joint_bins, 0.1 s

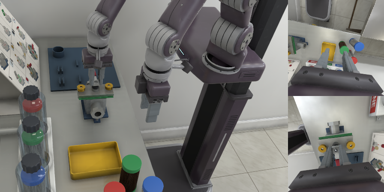R joints -33 42 25 73 0 39 120, 452 69 983, 0 0 -100, 100 6 0, 21. L joints 31 19 5 117 -1 39 -29, 357 367 1112, 0 0 -100, -2 100 0, 43. Torso joints 822. Base. Camera 607 945 1698, -28 -71 -65, -96 25 14

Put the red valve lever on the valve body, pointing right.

128 129 128 128 128 127 128 0 128 128 128 128 128 128 128 117 128 128 128 128
